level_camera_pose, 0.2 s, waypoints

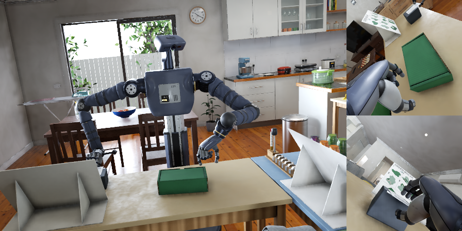R -481 584 1492, 10 53 -84, 6 -85 -52, 36, tips 15 21 125, 21 72 125, 4 73 125, -12 73 122, -28 75 109. L 120 517 1276, 0 100 0, 99 0 15, 41, tips 15 -8 124, 15 -85 125, 6 -43 74, -10 -40 66, -21 -39 60. Base. Camera 659, -2 21 98, 100 9 0
R380646623510553416506415448036t500500500i500500500m500500500r500500500l500500500 L530629569500600500599500515041t500500500i500500500m500500500r500500500l500500500 B500500500

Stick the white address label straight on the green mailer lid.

Rt499500499
